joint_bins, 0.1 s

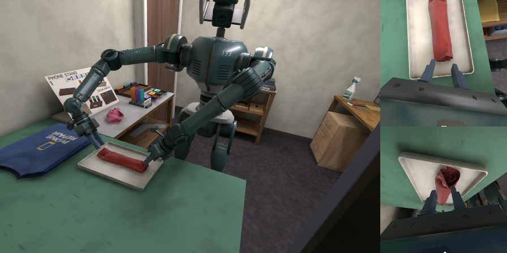R joints 71 62 -106 63 -43 63 46, 449 -397 872, -1 56 -83, -92 -33 -21, 34. L joints 92 -6 -140 77 -32 12 107, 435 -129 873, 2 -56 -83, -94 27 -20, 39. Torso joints 494. Base. Camera 979 195 1417, -83 -25 -49, -35 93 11

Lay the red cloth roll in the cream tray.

137 134 129 133 124 136 134 116 140 132 129 139 130 129 130 117 128 128 128 128
